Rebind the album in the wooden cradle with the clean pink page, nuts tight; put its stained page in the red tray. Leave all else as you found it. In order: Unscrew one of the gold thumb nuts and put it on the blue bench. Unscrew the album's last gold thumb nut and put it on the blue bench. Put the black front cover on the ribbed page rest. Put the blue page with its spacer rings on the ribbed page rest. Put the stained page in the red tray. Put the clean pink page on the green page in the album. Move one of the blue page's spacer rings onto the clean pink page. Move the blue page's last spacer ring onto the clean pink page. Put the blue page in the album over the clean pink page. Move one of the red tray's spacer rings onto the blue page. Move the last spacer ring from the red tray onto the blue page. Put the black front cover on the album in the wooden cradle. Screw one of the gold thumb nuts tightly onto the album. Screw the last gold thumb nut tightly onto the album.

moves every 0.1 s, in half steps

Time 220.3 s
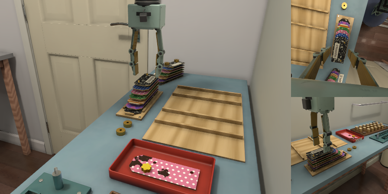C524 R504562465500600500404500527074e426401421

R480486431500466500500
R475492409498460501469
R471496392498454501500
R466498383499450503500
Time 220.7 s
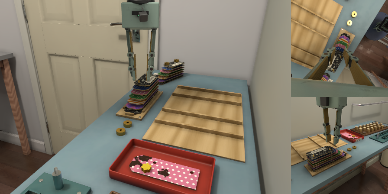C524 R499561445501600501400501498037e422394411

R464500379499450503500
R466500383498450501500
R469508394496452501500
R474516407496454501500
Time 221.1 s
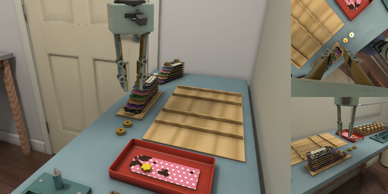C524 R492561422501600502407501463037e417389398

R480534431494458502500
R486548448494458502500
R491564469496460501500
R496574482496464501500
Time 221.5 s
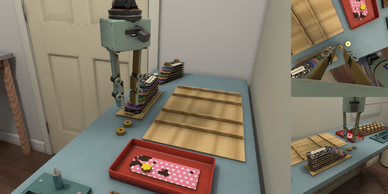C524 R489572412500600501422501437037e422391394

R498566494497474499500
R500554500497482499500
R500536500
R500524500
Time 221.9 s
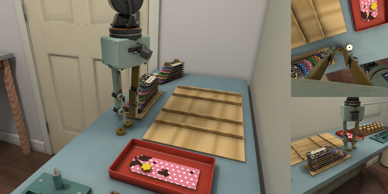C524 R490582412500600500429500429037e430396396

hold
R500502500
hold
R500500500500498500500
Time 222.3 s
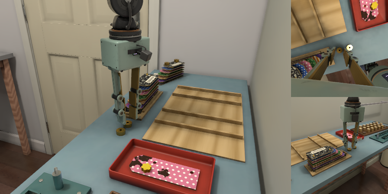C524 R489583412500600500429500429037e431397396

hold
R500500500500500500500
hold
hold
R500506500
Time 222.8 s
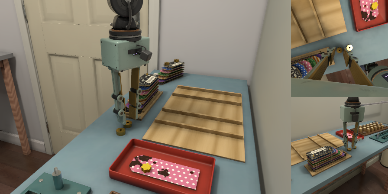C524 R489583412500600500430500429037e431397396

R500514500
R501518502
R500518500
R500514500
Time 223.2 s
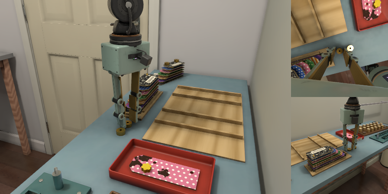C524 R489587412500600500430500429037e434399397

R500512500
hold
R500504500
hold
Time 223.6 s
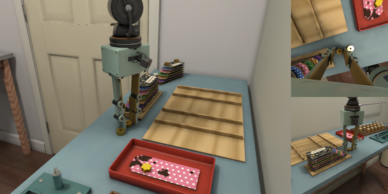C524 R489588412500600500430500429037e435400397

R500500500500500500485
hold
hold
hold
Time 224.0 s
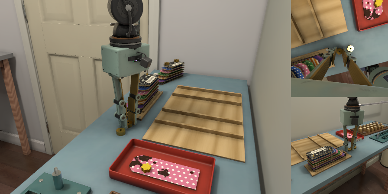C524 R489588412500600500430500429026e435400397

hold
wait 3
R500490500
R500476500500498500500
R500452500500490500500
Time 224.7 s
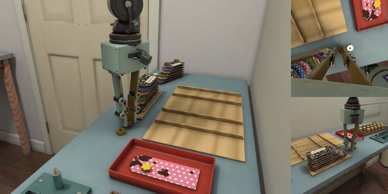C524 R489585412500600500430500428026e433398397

R500434500500480500500
R499414503501472502500
R502406506501468502500
R504414518499466503500
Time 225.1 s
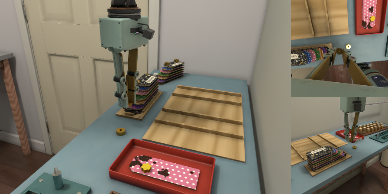C524 R490567413500600500446501416026e421390394

R507434533498466501500
R513458557498466501500
R521476578501466502500
R525490601501464502500
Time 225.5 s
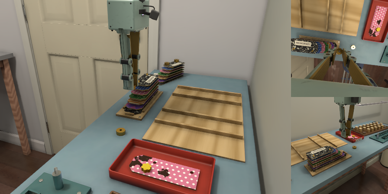C524 R492559423500600499466499406026e416388398

R528498617503460501500
R529502625502458499500
R531504627504458499500
R531502627506458498500
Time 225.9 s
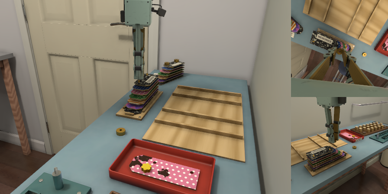C524 R498558448499600498494498400026e420394411

R531502625506460498500
R527504613506462498500
R524506600504466501500
R519510578504470501500
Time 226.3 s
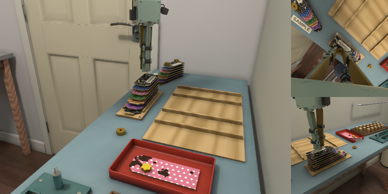C524 R504559473499600498524498403026e425401424

R514518559504476499500
R510520535506484498500
R505518515504490499500
R501512504504494499500
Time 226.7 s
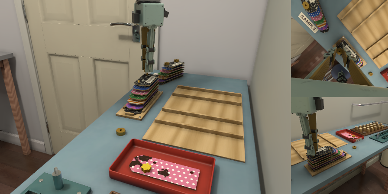C524 R505562480499600499534499406026e428405429

hold
hold
hold
hold
hold
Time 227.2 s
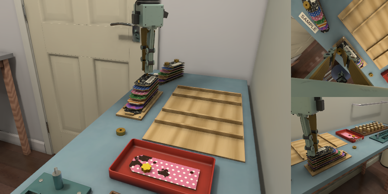C524 R505563480500600500535500406026e428405429

hold
R500504500
R500508500
R500510500
R500508500
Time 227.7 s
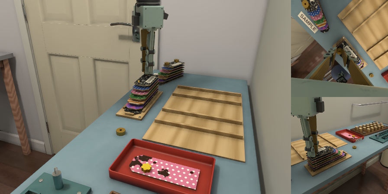C524 R505564480500600500535500406026e428405429

R500508500
R500508500
hold
hold
hold
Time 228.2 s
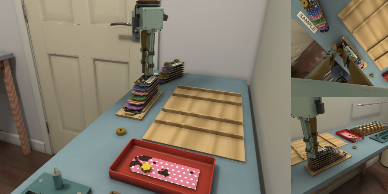C524 R505565480500600500535500406026e429406429

R500500500500534500490
R500500500500568500500
R500500500500584500500
R500500500500584500500
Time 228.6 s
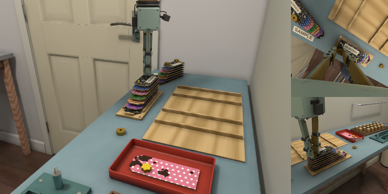C524 R505565480500600500505500400026e429406430

R500500500500584500500
R500500500500584500500
R500500500500584500500
R500500500500584500500
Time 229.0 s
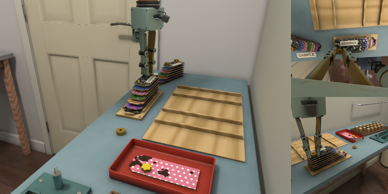C524 R505565480500600500441500419026e429406430

R500500500500584500500
R500500500500584500500
R500500500500584500500
R500500500500584500500
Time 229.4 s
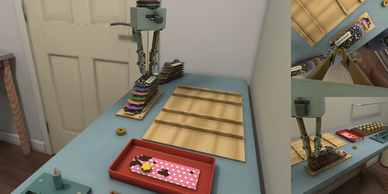C524 R505565480500600500408500460026e429406430

R500500500500584500500
R500500500500584500500
R500500500500584500500
R500500500500584500500
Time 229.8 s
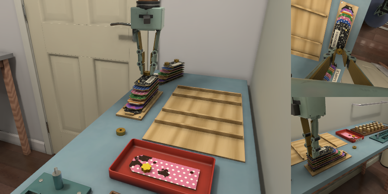C524 R505565480500600500402500520026e429406430

R500500500500584500500
R500500500500584500500
R500500500500584500500
R500500500500584500500
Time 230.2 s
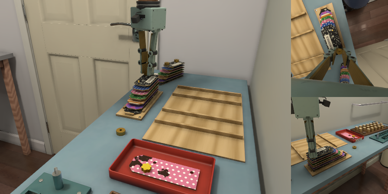C524 R505565480500600500436500577026e429406430

R500500500500584500500
R500500500500584500500
R500500500500584500500
R500500500500584500500
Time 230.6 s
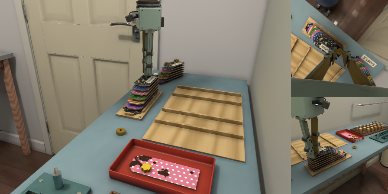C524 R505565480500600500484500599026e429406429

R500500500500584500500
R500500500500584500500
R500500500500584500500
R500500500500584500500
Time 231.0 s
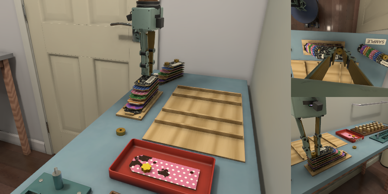C524 R505565480500600500543500590026e429406429

R500500500500584500500
R500500500500584500500
R500500500500584500500
R500500500500584500500
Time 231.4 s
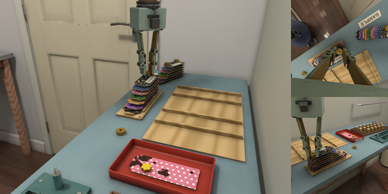C524 R505566480500600500590500543026e429406429

R500500500500586500500
R500500500500584500500
R500500500500584500500
R500500500500584500500
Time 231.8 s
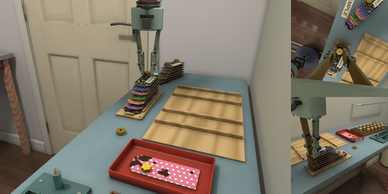C524 R505566480500600500599500484026e429406429

R500500500500584500500
R500500500500584500500
R500500500500564500500
R500500500500530500500
